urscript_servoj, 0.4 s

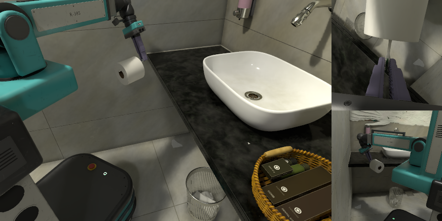R joints -1 88 30 -25 -94 18, 574 -103 805, -10 -42 -90, 29 86 -43, 9. Torso joints 547. Camera -240 -675 1195, 71 39 -59, 48 -88 -1
servoj([-0.0157, 1.5364, 0.030, -0.4290, -1.6421, 0.3203])
rq_move(236)
set_torso([0.547])

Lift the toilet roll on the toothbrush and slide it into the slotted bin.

servoj([-0.1045, 1.4578, 0.027, -0.5548, -1.6618, 0.4013])
rq_move(255)
